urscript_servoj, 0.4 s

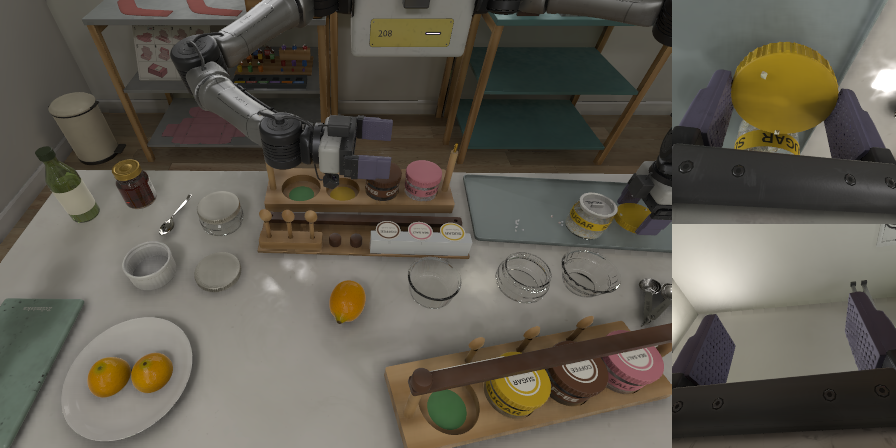R joints 75 45 -79 89 -10 41 -91, 594 -107 247, 11 99 0, -99 11 0, 94. L joints 99 57 -120 83 98 -68 110, 559 443 54, 0 0 -100, 100 -5 0, 78. Torso joints 381. Base. Camera 1133 -179 646, -68 -1 -74, -1 100 -1
servoj([1.3087, 0.7902, -1.3873, 1.5602, -0.1718, 0.7079, -1.5840]) # right
rq_move(1) # right
servoj([1.7277, 0.9948, -2.0955, 1.4474, 1.7092, -1.1921, 1.9251]) # left
rq_move(45) # left
set_torso([0.381])
set_base([0.000, 0.000, 0.0000])

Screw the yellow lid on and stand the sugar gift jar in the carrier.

servoj([1.3059, 0.7913, -1.3872, 1.5611, -0.1719, 0.7080, -1.5861]) # right
servoj([1.8796, 1.0427, -2.0774, 1.5885, 1.7231, -1.3334, 2.0099]) # left
rq_move(72) # left
set_torso([0.382])
set_base([0.000, 0.000, -0.0002])
